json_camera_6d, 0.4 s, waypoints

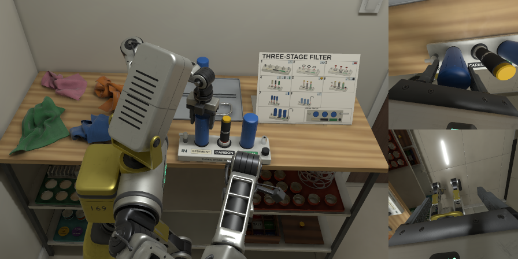R 111 232 954, -1 72 69, -1 69 -72, 110. L 30 -25 1402, -1 73 69, 93 27 -26, 66. Base. Camera 1938, 1 -72 -69
{"right": {"position": [0.111, 0.232, 0.954], "rotation": [1.000, 0.020, -0.001, -0.015, 0.691, -0.722], "gripper": 0.110}, "left": {"position": [0.030, -0.025, 1.402], "rotation": [0.374, -0.634, 0.677, 0.927, 0.267, -0.262], "gripper": 0.066}, "base": [0.000, 0.000, 0.000]}

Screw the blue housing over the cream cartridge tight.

{"right": {"position": [0.111, 0.232, 0.954], "rotation": [1.000, 0.020, -0.001, -0.015, 0.692, -0.722], "gripper": 0.110}, "left": {"position": [0.030, -0.025, 1.403], "rotation": [0.336, -0.645, 0.687, 0.942, 0.246, -0.230], "gripper": 0.052}, "base": [0.000, 0.000, 0.000]}
